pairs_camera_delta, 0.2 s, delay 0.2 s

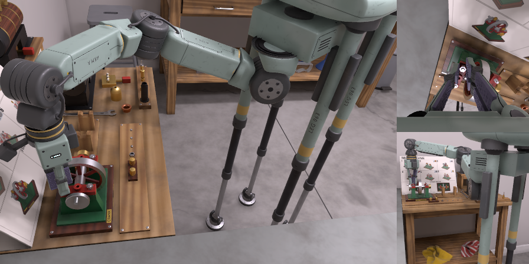R -283 108 680, -9 75 65, -53 -59 61, 13. Base. Camera 666, 9 -75 -65

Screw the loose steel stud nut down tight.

position x=+0 y=+0 z=+0 grip=+15 | base forward=+0 left=+0 turn_left=+0.0
